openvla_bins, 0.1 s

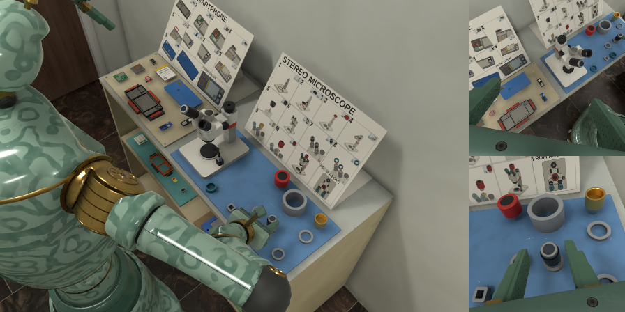R 91 174 1181, 55 -13 82, 74 54 -41, 44. L -305 -379 1095, 61 45 65, -13 87 -48, 110. Base. Camera 1139, 0 -61 -80

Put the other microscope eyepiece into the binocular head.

130 130 135 128 128 128 101 128 128 128 128 128 128 255 128 128 128
